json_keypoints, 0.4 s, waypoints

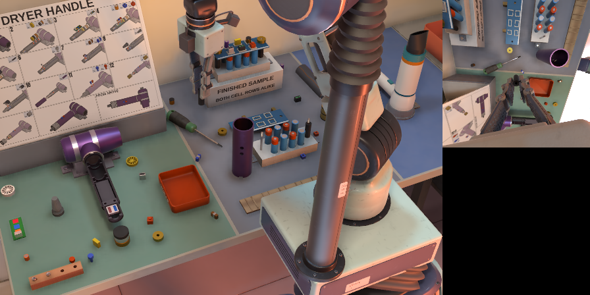R 482 136 203, 1 1 -100, -94 -33 -1, 14. Base. Camera -633 562 1125, 67 -29 -68, -39 -92 0
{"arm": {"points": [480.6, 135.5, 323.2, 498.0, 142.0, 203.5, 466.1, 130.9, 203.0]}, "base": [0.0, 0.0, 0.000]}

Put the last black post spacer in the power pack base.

{"arm": {"points": [425.9, 54.5, 324.0, 436.4, 55.9, 204.0, 416.5, 52.8, 203.9]}, "base": [-0.1, 0.0, 0.000]}
